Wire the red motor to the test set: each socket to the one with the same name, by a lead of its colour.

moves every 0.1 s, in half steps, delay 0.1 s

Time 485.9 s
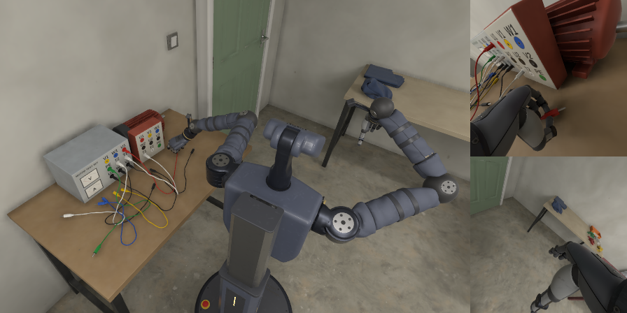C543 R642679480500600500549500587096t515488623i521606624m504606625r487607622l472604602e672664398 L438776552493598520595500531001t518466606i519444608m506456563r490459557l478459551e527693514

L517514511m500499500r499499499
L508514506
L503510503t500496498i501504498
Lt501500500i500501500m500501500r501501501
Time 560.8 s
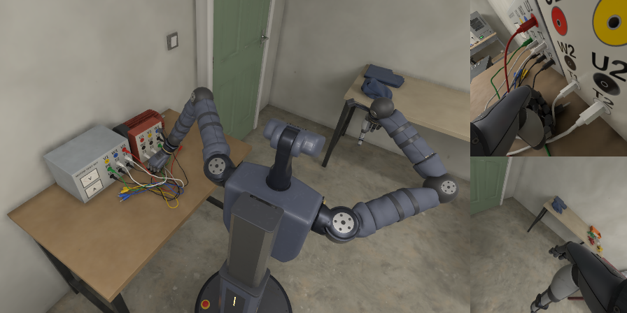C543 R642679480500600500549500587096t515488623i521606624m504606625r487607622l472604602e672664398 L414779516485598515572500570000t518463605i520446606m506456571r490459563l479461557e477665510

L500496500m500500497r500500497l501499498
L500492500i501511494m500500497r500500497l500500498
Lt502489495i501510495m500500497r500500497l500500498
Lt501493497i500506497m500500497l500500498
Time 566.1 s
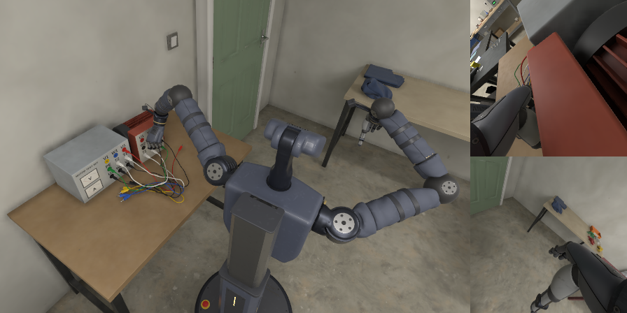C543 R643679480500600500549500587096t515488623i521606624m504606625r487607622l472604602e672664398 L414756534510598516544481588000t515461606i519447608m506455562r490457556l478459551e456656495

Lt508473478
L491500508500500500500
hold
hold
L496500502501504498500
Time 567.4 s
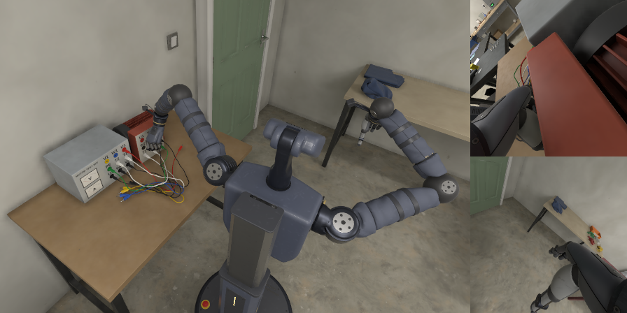C543 R642679480500600500549500587096t515488623i521606624m504606625r487607622l472604602e672664398 L414756533510598516546481587007t517469607i518437608m506457573r490460565l479461559e457654495

L520466485499498502500t500500499
L533458472498494506500t500499500e549454496
L524442463497492507500t500498500e559446494
L505428458497490507500e557446487
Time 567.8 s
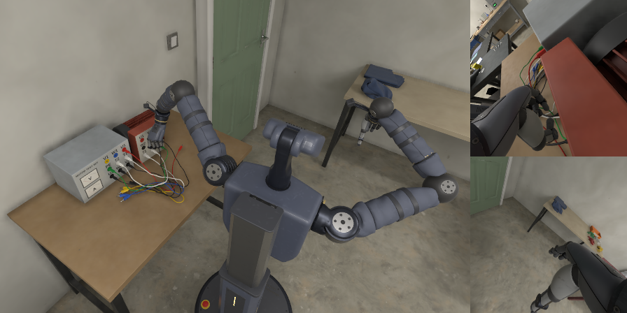C543 R642679480500600500549500587096t515488623i521606624m504606625r487607622l472604602e672664398 L419749529507598516544483588008t518470606i518438608m506456574r490460566l479461559e465645493

L485438442495488509500e541456481
L469464421493486512500e525468482
L461486407493482515500t499500500e513480484
L460496406493482515500
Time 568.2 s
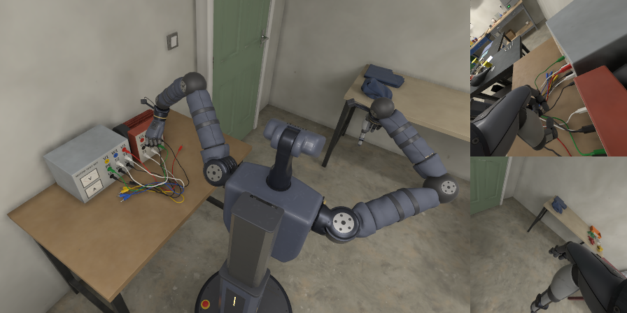C543 R643679480500600500549500587096t515488623i521606624m504606625r487607622l472604602e672664398 L416738517499599513538488592006t518468606i518438608m506456574r490460566l479461559e471638490

L463502409493482515500
L465502413493482515500
L467508422494484513500
L473512435494488511500
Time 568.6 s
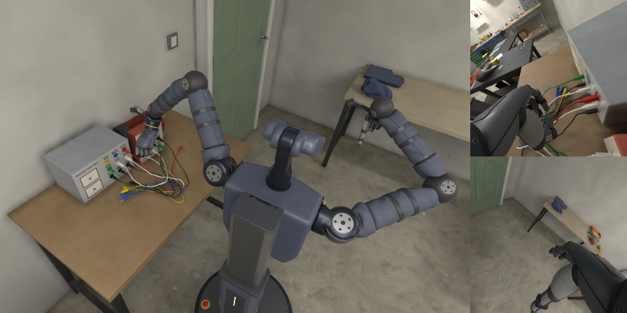C543 R642679480500600500549500587096t515488623i521606624m504606625r487607622l472604602e672664398 L406738495486599507525496597006t517468606i518438608m506456574r490460566l479461559e472636489

L481518454495492509500
L488518473498494506500
L494512488
hold
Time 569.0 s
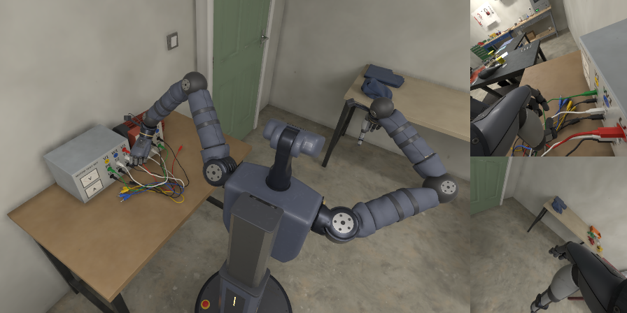C543 R642679480500600500549500587096t515488623i521606624m504606625r487607622l472604602e672664398 L402741487480598504520500598006t517468606i518438608m506456574r490460566l479461559e471639491

hold
L501500498
Lt500499500i500502500
L503510500t500495500i500505500
L506524502e491510508
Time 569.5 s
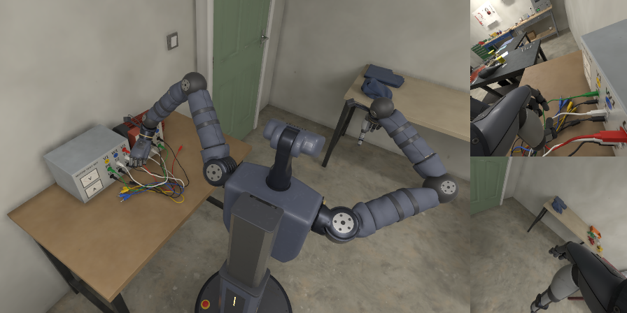C543 R642679480500600500549500587096t515488623i521606624m504606625r487607622l472604602e672664398 L402742486480598504520500598006t517468606i518438608m506456574r490460566l479461559e471639491

L509534502i500504500e490516512
L508536499499500502500e493520515
L508538499t500499500
L506538502t500503499i500501499
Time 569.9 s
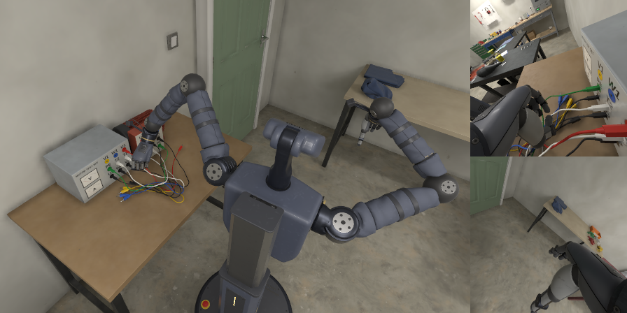C543 R642679480500600500549500587096t515488623i521606624m504606625r487607622l472604602e672664398 L404749486479598503519501598000t517463606i518443608m506456574r490460566l479461559e469643494

L503538503t501497498i501506497m500500498r500500499l500500499
L502540501500502500500t500499500i500501500m499500500r499500500l500500501
L502540501t501496498i501504498m500500499r500500499l500500499
L502538501500502500500t500500501i500497501r499500500l501500500
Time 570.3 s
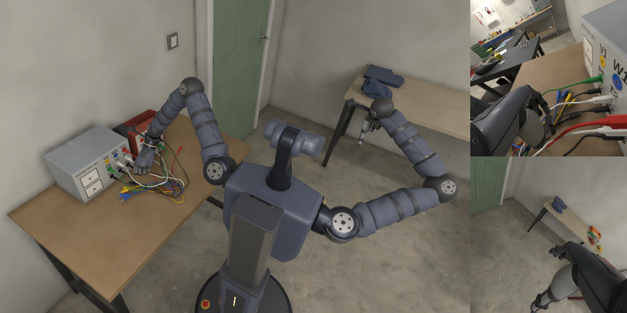C543 R642679480500600500549500587096t515488623i521606624m504606625r487607622l472604602e672664398 L404758487479598503520501598000t518462606i519446607m506456574r490460566l479461559e467649498

L502538501501502498500m500500501r500500501l500500501
L502538501501504498500r500500501l500500501
L497534507502508501500i499499501
L490528515500514503500
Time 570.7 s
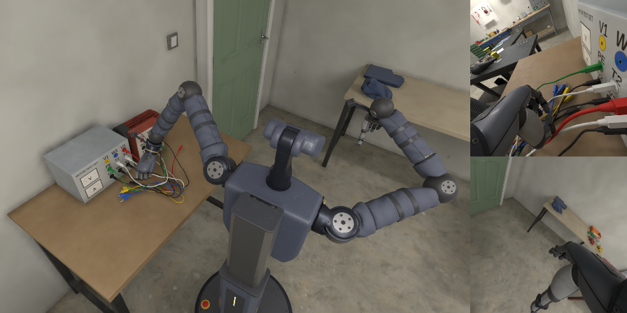C543 R642679480500600500549500587096t515488623i521606624m504606625r487607622l472604602e672664398 L405765487480598504522500598000t518462606i519444607m506456574r490460566l479461560e466653500

L482518522500522503500
L479510527502528504500
L481514523502524504500
L487524516500518503500
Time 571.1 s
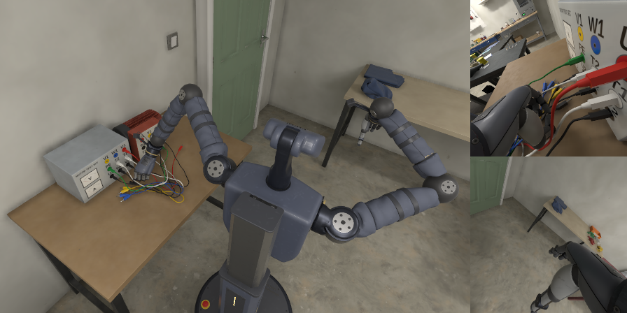C543 R642679480500600500549500587096t515488623i521606624m504606625r487607622l472604602e672664398 L401769491479597508536500593000t518462606i518443608m506456574r490460566l479461560e466658503

L489530507502512501500
L490530497502506501500t500502500i500499499
L485522483t499507500i499494499
L481510472t499508500i499493499
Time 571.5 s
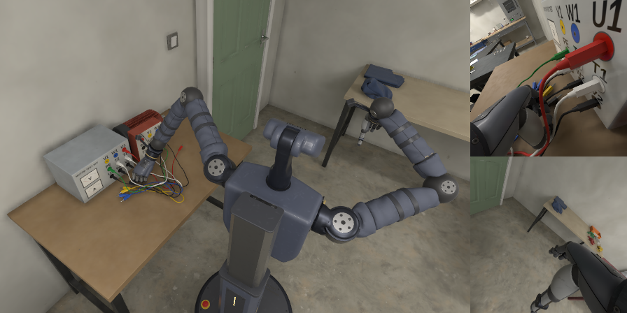C543 R642679480500600500549500587096t515488623i521606624m504606625r487607622l472604602e672664398 L399776493478597511545500589000t518463606i519443607m506456574r490460566l479461560e466664506

L484502469498496499500t500507500i499493500
L493500471498488496500
L502500481499482494500i499497501
L509502489499478494500t500499500
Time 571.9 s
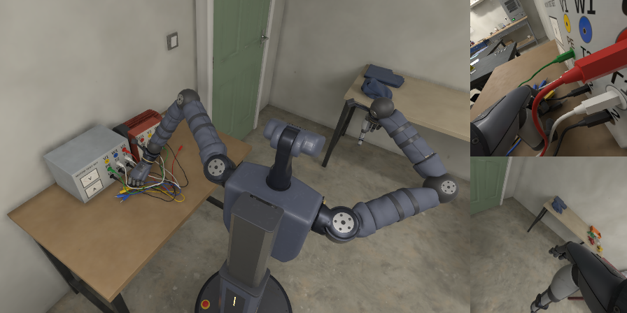C543 R642679480500600500549500587096t515488623i521606624m504606625r487607622l472604602e672664398 L396776488479597509540501591010t517471606i518436607m506456574r490460566l479461560e461664503

L509502495500482497500t500497500
Li500500501
hold
L501500498500498500500i500501500
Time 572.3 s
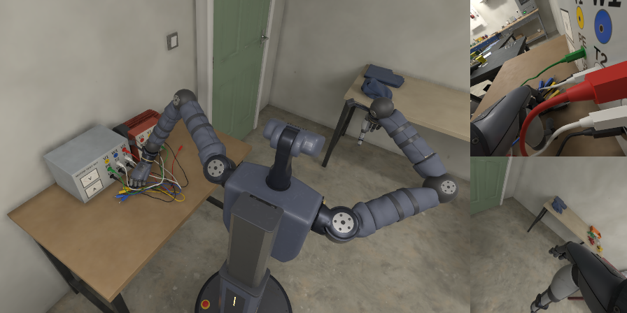C543 R642679480500600500549500587096t515488623i521606624m504606625r487607622l472604602e672664398 L397776487480598506531501595008t517469606i518435608m506456574r490460566l479461560e460664502

Li500501500
Li500501500
hold
L494502498502502501500i499501500
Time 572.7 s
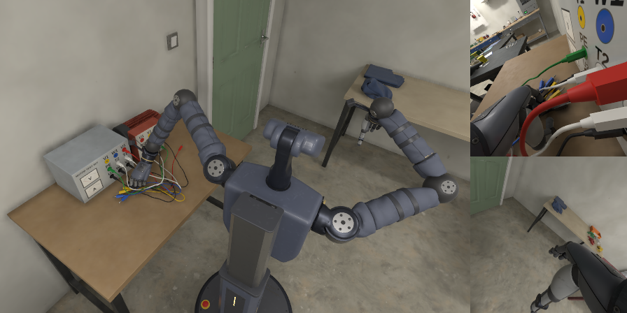C543 R642679480500600500549500587096t515488623i521606624m504606625r487607622l472604602e672664398 L397776486480598506531501595006t517468606i518437608m506456574r490460566l479461560e460664502

L488502496502504501500
L490506497500502503500
L496512502
L502512507502500501500
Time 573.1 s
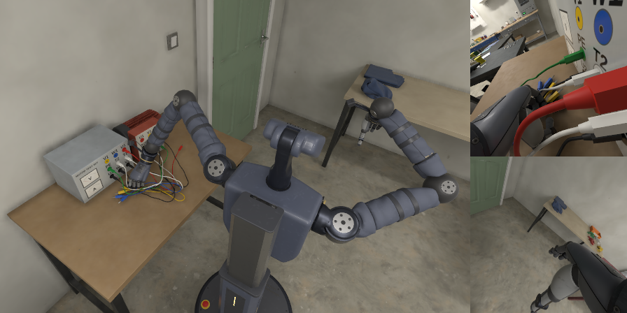C543 R642679480500600500549500587096t515488623i521606624m504606625r487607622l472604602e672664398 L396777486479597506532501595006t517468606i518438608m506457574r490460566l479461560e460665503

L507510511503502503500
L510510516
L512508517502500501500i500501500
L512506517502500501500
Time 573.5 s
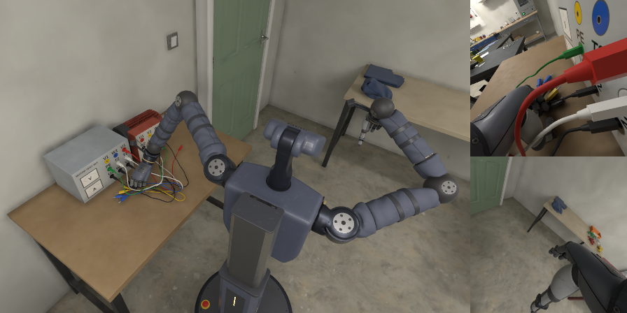C543 R643679480500600500549500587096t515488623i521606624m504606625r487607622l472604602e672664398 L397778488477597507533501594006t517468606i518437608m506456574r490460566l479461560e461666504

L513506518502502501500
L515504520
L516504518504502501500e507498503
L510506513e504498501
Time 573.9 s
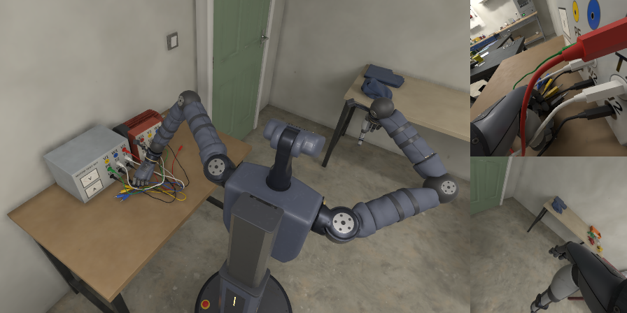C543 R642679480500600500549500587096t515488623i521606624m504606625r487607622l472604602e672664398 L400778491476597508534501594006t517468606i518438607m506456574r490460566l479461560e464667506

L507504508e502500501
L503504505500500500500e500500500
Le500500500
Lt500500501i499501501
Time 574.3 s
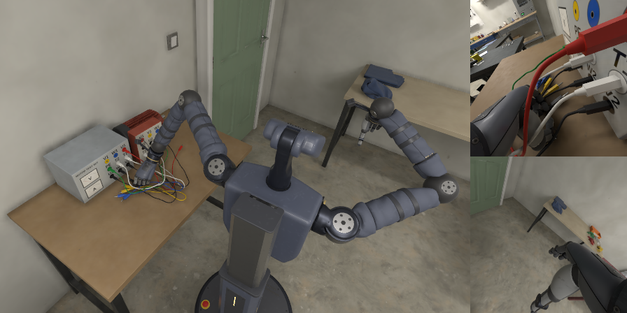C543 R642679480500600500549500587096t515488623i521606624m504606625r487607622l472604602e672664398 L400779491475597508534501594006t517468606i518438607m506456574r490460566l479461560e464666506

hold
hold
L502498504
L500492503
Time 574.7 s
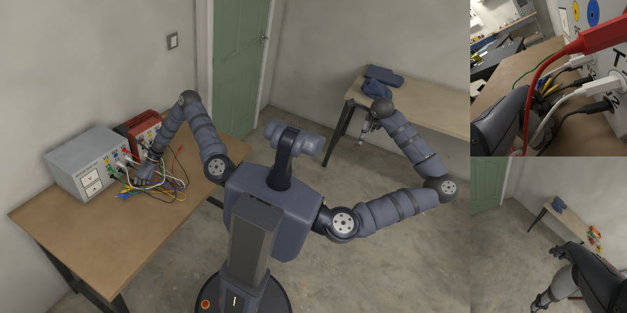C543 R642679480500600500549500587096t515488623i521606624m504606625r487607622l472604602e672664398 L400778492475597508534501594006t517468607i518438608m506456574r490460566l479461560e464666506

L494490498500496497500
L489494491499492494500t500500499
L486496486499492494500
L484498485499492494500i500500499
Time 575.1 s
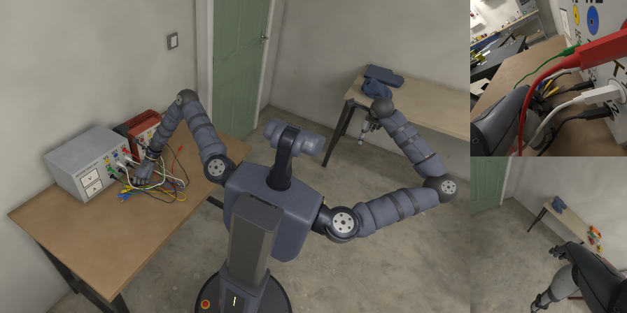C543 R643679480500600500549500587096t515488623i521606624m504606625r487607622l472604602e672664398 L399777491478597507531500595006t517468606i518438608m506457574r490460566l479461560e462665504

L490500490498494496500
hold
hold
Li500499500
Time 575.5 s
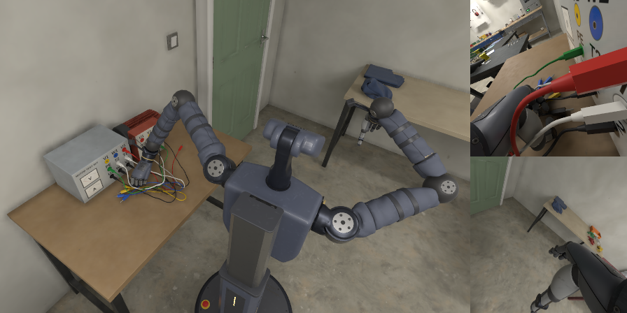C543 R642679480500600500549500587096t515488623i521606624m504606625r487607622l472604602e672664398 L397777489480598505528501596006t517468606i518438607m506457574r490460566l479461560e459665502

hold
L498504499500504500500
L498508499500508500500
L500510500502510501500
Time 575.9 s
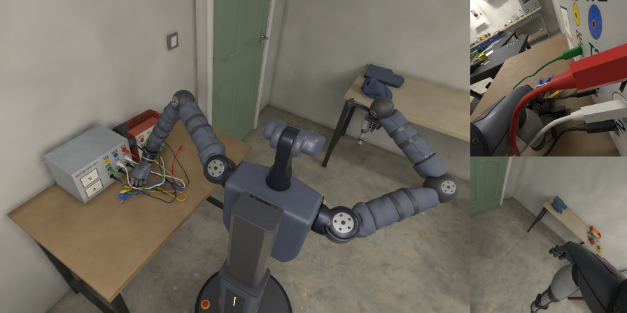C543 R642679480500600500549500587096t515488623i521606624m504606625r487607622l472604602e672664398 L397778488480598506530501595006t517468606i518438607m506456574r490460566l479461560e459665502

L503510505502508501500
L505508507500506503500i499500501
L505508507502504501500
L503506505500504500500
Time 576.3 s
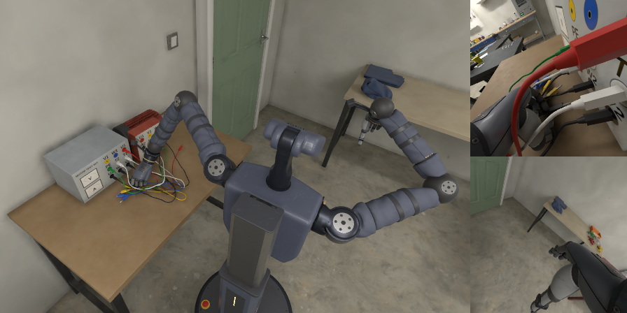C543 R642679480500600500549500587096t515488623i521606624m504606625r487607622l472604602e672664398 L398779490479597507535501594006t517468606i518437608m506456574r490460566l479461560e461666504

hold
hold
Lt500501501i500501500
hold
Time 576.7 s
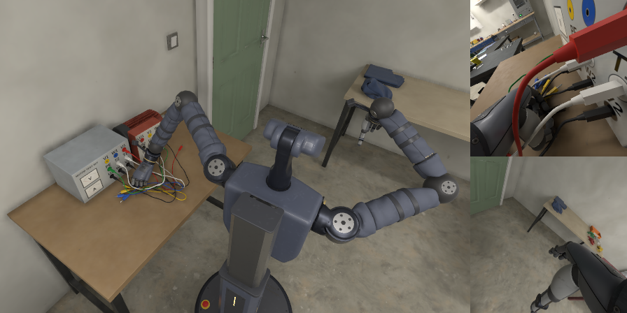C543 R642679480500600500549500587096t515488623i521606624m504606625r487607622l472604602e672664398 L398779490479597507536501593006t518468606i518437608m506456574r490460566l479461560e461666504

hold
hold
hold
Lt500499501i500503500
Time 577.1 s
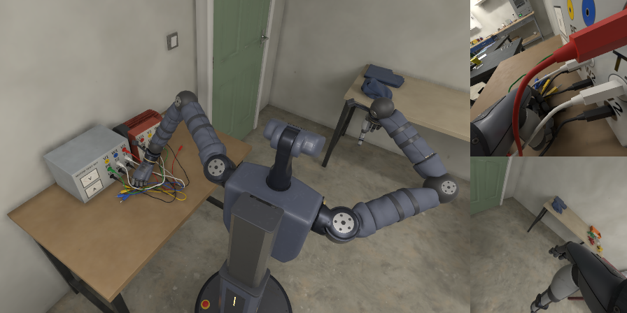C543 R642679480500600500549500587096t515488623i521606624m504606625r487607622l472604602e672664398 L398779490479597507536501593006t518468606i518438608m506456574r490460566l479461560e461666504

Lt500496501i501505500
Li501505500
Lt500497500i501505500
L500504500i500505500
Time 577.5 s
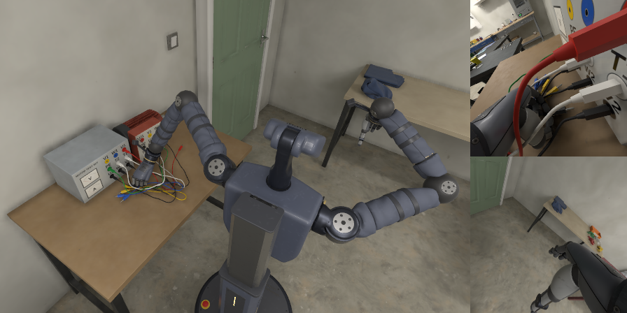C543 R643679480500600500549500587096t515488623i521606624m504606625r487607622l472604602e672664398 L399779490479597507536501593000t518464606i519443608m506456574r490460566l479461560e461666504

Lt499498500i500505500
Lt500501499i500502499
Lt501491495i502510494m500500498r500500498l500500498
Lt502482489i504517488m500500497r500500497l501500497
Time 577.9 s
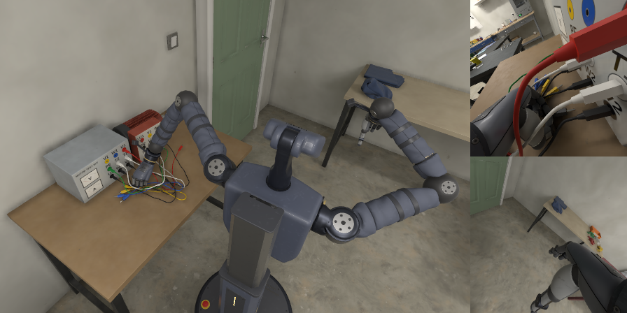C543 R642679480500600500549500587096t515488623i521606624m504606625r487607622l472604602e672664398 L398779490479597507536501593000t518464606i519445608m506457574r490460566l479461560e461666504

Lt503479487i505519486m500500497r500500497
Li504519486m500500497r500500497l501499497
L500496500m500500497r500500497
L500490500t502484490i504516489m500500497r500500497l500500498
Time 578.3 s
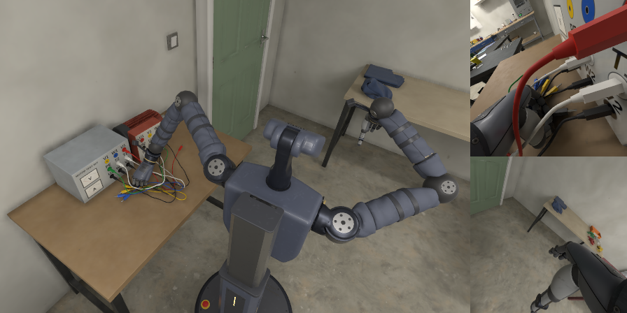C543 R642679480500600500549500587096t515488623i521606624m504606625r487607622l472604602e672664398 L398779490479597507536501593000t519461605i519448606m506457569r490460562l479460555e461666504

L500490500t501488493i503513492m500500497r500500497l500500498
Lt500492496i502509495m500500497l500500498
Lm500500497r500499497l500499498
Lm500500497l500499498
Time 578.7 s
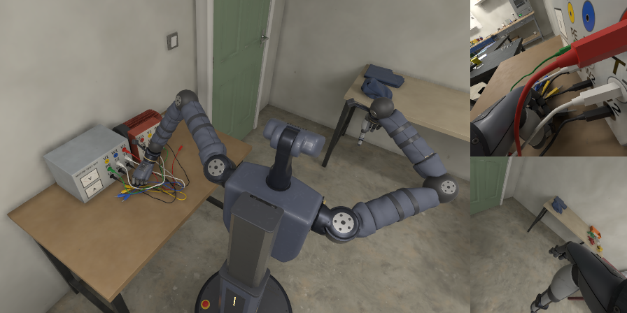C543 R642679480500600500549500587096t515488623i521606624m504606625r487607622l472604602e672664398 L399778490479597507536501593000t518461605i519448607m506456566r490460559l479460553e462665504

hold
L504490498t501491495i502510494m500499498r500499499l500499499
L510476498
L523460493
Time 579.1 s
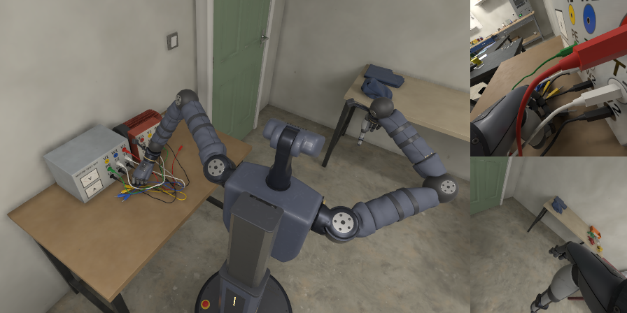C543 R642679480500600500549500587096t515488623i521606624m504606625r487607622l472604602e672664398 L399776490479597507536501593000t518461606i519448607m506456563r490459557l478459551e463663504

L536450488m500499500r499499499
L544436487501500498500
L548424485504502495500
L562428493506506489500t501489494i502512493r500499499
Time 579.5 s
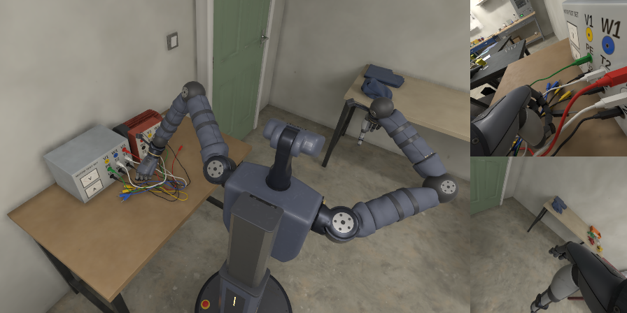C543 R642679480500600500549500587096t515488623i521606624m504606625r487607622l472604602e672664398 L407765488480598508536500593000t518461605i520448607m506455563r490458556l478458551e469654502

L578442509508510483500t501486492i502514491
L574460542511512480500t502484490i503516489
L559474573512514482500t502482488i504518487
L533464583508510486500t502480486i504519485e493466461
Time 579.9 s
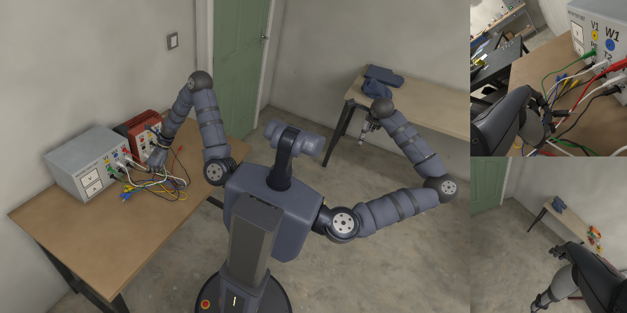C543 R643679480500600500549500587096t515488623i521606624m504606625r487607622l472604602e672664398 L422754493492598517543488590000t518461606i519448608m506455563r490457556l478458551e477638492

L513446577506506489500t503479485i505520484
L489462565503504493500
L472502554504504495500
L470538540503502497500
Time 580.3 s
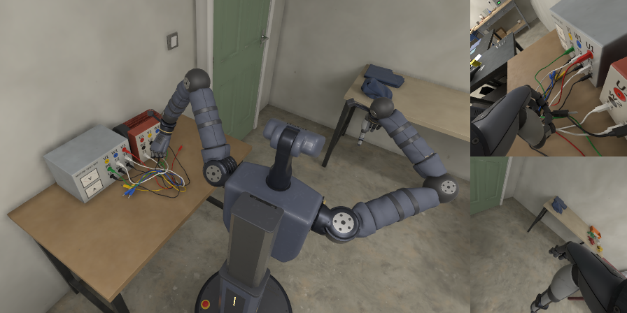C543 R643679480500600500549500587096t515488623i521606624m504606625r487607622l472604602e672664398 L423747510500598521546481587000t518461606i519448607m506455563r490457556l478458551e473634487

L480554528
L490546515
L495530506
L499514502t503480486i505519485
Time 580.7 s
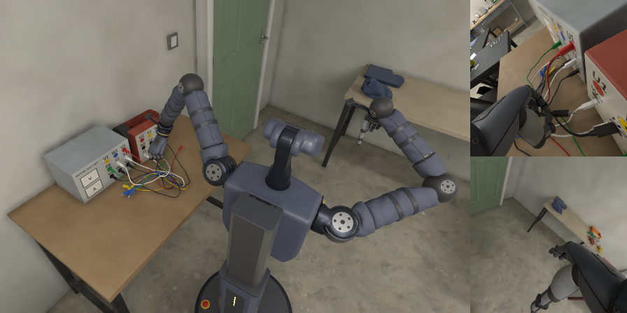C543 R642679480500600500549500587096t515488623i521606624m504606625r487607622l472604602e672664398 L420756514501598521546481587000t518461606i519448607m506455563r490457556l478458551e468642492

Lt502483490i504516489m500500499r500499499l500499499
Lt501488493i503512492m500500498
Lt501490495i502510494m500500499
hold
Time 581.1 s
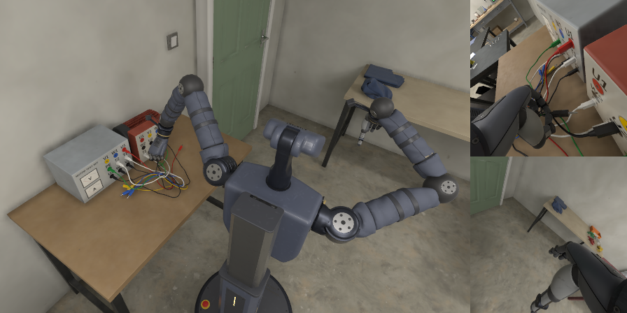C543 R642679480500600500549500587096t515488623i521606624m504606625r487607622l472604602e672664398 L420757514501598521546481587000t518461606i519448608m506455562r490456555l478457550e468642493

Li502511493m500500501
L501498498498496499500
L500500500498492496500
L502500501498488496500
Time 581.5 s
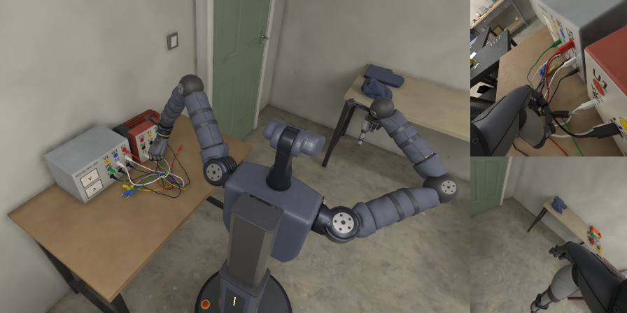C543 R642679480500600500549500587096t515488623i521606624m504606625r487607622l472604602e672664398 L420757514501598521544481588000t518461606i520448608m506455562r490456555l478457550e468642493

L502500501498484496500
L500498500495482496500
L500498500495482496500
L502498501497484495500
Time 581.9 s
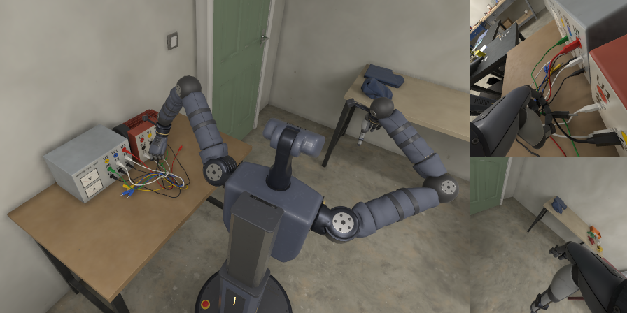C543 R642679480500600500549500587096t515488623i521606624m504606625r487607622l472604602e672664398 L420757514501598518532482593000t518461606i520448608m506455562r490456555l478457550e465644493

L503500500497486495500
L500500500497488497500
L500500500498490499500
L502498501500494497500
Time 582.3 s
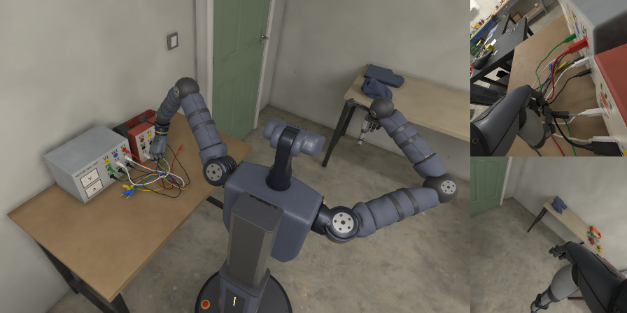C543 R642679480500600500549500587096t515488623i521606624m504606625r487607622l472604602e672664398 L420757514502599517523483596000t518461606i520448608m506455562r490456555l478457550e464646493

hold
hold
L491500505499496502500
L482500513499492502500
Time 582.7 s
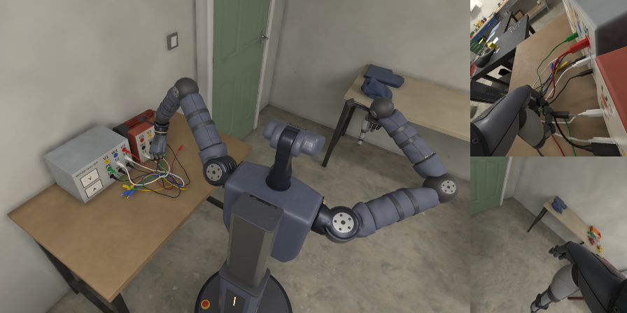C543 R642679480500600500549500587096t515488623i521606624m504606625r487607622l472604602e672664398 L420757514503599516521483596000t518461606i520448608m506455562r490456555l478457550e463646493

L474500520499490502500e482520503
L470500522500490503500e479522504
L472498519
L477498515
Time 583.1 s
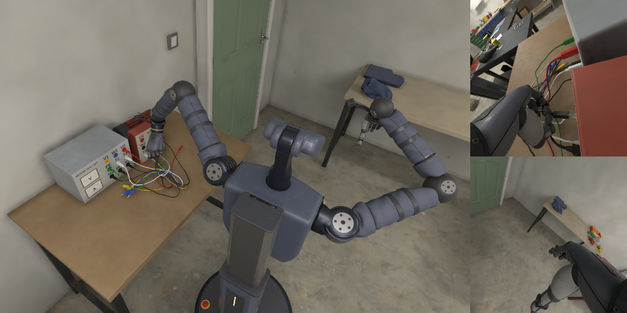C543 R642679480500600500549500587096t515488623i521606624m504606625r487607622l472604602e672664398 L414757518500599516514484598000t518461606i520448608m506455562r490456555l478457550e459651494

L482498513500500500500
L487500510t502487492i502513491r500500501l501501501
Lt502485490i502515489
Lt502483489i503517488
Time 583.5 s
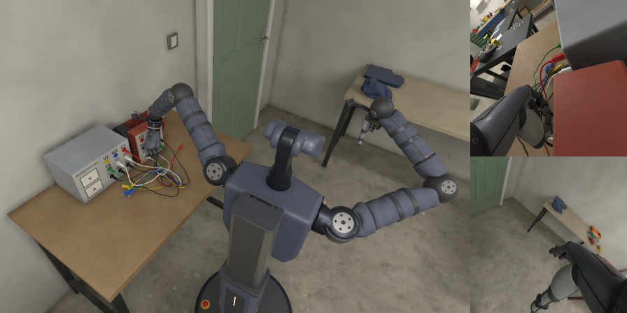C543 R642679480500600500549500587096t515488623i521606624m504606625r487607622l472604602e672664398 L411757521500599516514484598000t517461606i520448608m506455562r490456556l478458551e458653495

Lt503481487i504518486
Lt503479486i504520484
L499500502t504476482i505523480
L498498506t505474480i506524478
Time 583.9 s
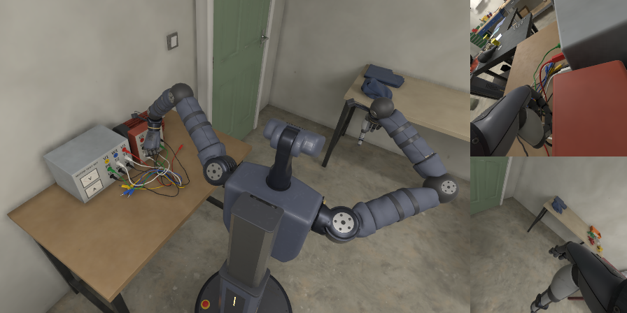C543 R642679480500600500549500587096t515488623i521606624m504606625r487607622l472604602e672664398 L411757521500599516515484598000t518460606i519449608m506455562r490457556l478458551e458653495

L495498509t505474479i506525477
L491498511
L488500511t505474479
L486500512500498500500
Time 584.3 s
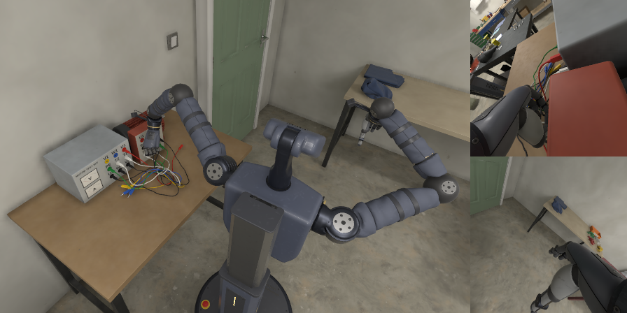C543 R643679480500600500549500587096t515488623i521606624m504606625r487607622l472604602e672664398 L410756522500599516514484598000t518459606i519448608m506455562r490457556l478458551e457655495

L484500513500496500500
L480498515502496501500
L478500518502496501500
L479500517
